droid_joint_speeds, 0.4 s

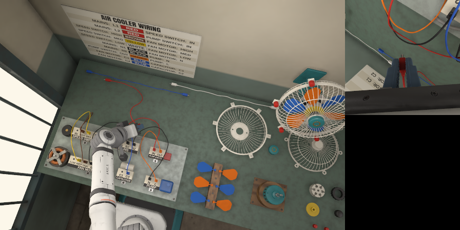R joints -25 -2 121 -45 49 24, 507 80 153, 51 -35 -78, -31 77 -55, 11. Torso joints 353. Base. Camera 294 -116 1255, 26 6 -96, 24 -97 0

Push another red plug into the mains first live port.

[-0.33, -0.29, 0.27, 0.14, -0.22, 0.68, 1.00, 0.000, 0.000, 0.000, 0.000]
